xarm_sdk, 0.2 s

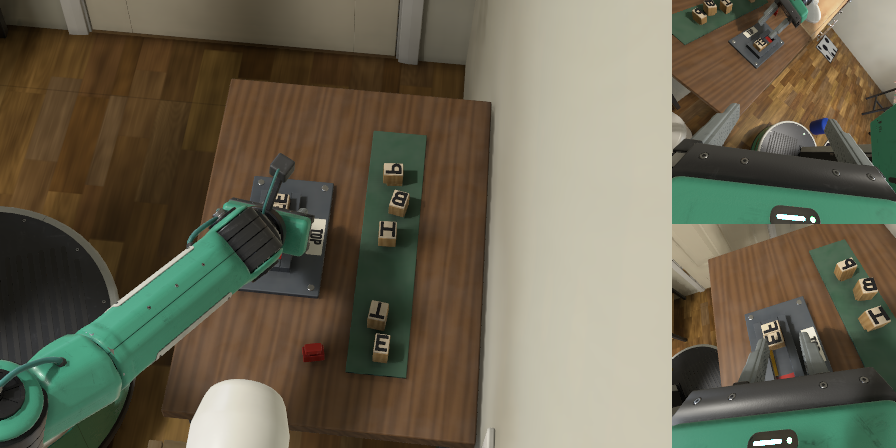R 570 -289 68, 35 62 -71, 87 -49 0, 40. L 523 55 241, -18 -75 -63, -92 -9 38, 110. Base. Camera 425 -1118 1340, 14 52 -84, 97 -25 1
right.set_servo_cartesian([569.8, -288.6, 68.0, 179.7, -45.1, 61.0])
right.set_gripper_position(308)
left.set_servo_cartesian([523.0, 55.0, 241.3, 149.1, -42.5, -62.3])
left.set_gripper_position(850)
base.move(0.0, 0.0, 0.0)

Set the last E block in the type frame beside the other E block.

right.set_servo_cartesian([576.1, -311.1, 68.4, 179.7, -45.1, 51.5])
left.set_servo_cartesian([523.3, 55.0, 241.1, 149.1, -42.5, -62.2])
base.move(0.1, 0.1, 0.0)
